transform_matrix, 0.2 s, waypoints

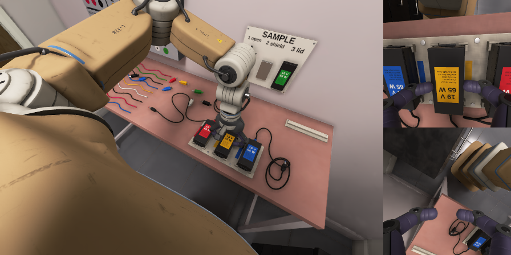R 290 -236 206, 0 0 -100, -64 77 0, 27, tips 0 -22 130, 0 21 130. L 374 142 30, 4 -13 -99, -17 98 -14, 43, tips 0 31 130, 0 -28 130. Base. Head 42 54. Camera 71 48 525, 43 39 -81, 67 -74 0
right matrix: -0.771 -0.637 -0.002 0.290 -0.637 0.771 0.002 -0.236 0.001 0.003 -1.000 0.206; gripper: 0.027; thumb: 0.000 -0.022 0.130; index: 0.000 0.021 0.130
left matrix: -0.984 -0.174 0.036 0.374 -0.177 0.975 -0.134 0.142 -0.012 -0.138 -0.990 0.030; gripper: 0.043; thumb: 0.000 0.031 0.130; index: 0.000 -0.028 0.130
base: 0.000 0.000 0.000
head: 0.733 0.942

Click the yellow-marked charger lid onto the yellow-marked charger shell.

right matrix: -0.771 -0.637 -0.003 0.289 -0.637 0.771 0.001 -0.236 0.002 0.003 -1.000 0.206
left matrix: -0.984 -0.175 0.033 0.374 -0.178 0.975 -0.133 0.143 -0.009 -0.136 -0.991 0.017; gripper: 0.029; thumb: 0.000 0.016 0.125; index: 0.000 -0.005 0.117
